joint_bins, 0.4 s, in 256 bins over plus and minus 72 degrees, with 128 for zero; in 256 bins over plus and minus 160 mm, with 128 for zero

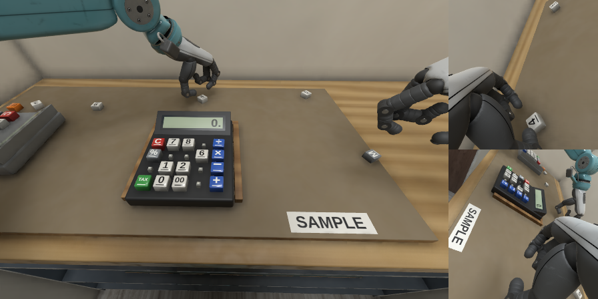R joints 122 61 -67 110 123 -84 -22, 480 -202 964, 0 0 -100, 17 98 0, 21, tips 16 22 107, 17 72 108, 7 44 74. L joints 139 40 -110 91 100 -53 17, 663 156 894, 0 0 -100, -83 55 0, 20, tips 16 -22 106, 17 -72 108, 6 -43 74. Torso joints 85. Base. Head 11 47. Camera 258 15 1131, 67 13 -73, 19 -98 0

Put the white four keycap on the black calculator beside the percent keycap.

128 126 128 126 126 128 129 56 128 128 128 128 128 128 128 128 128 127 128 127 129 126 129 129 40 129 125 128 129 132 128 128 128 128 128 128 128 128 128 128
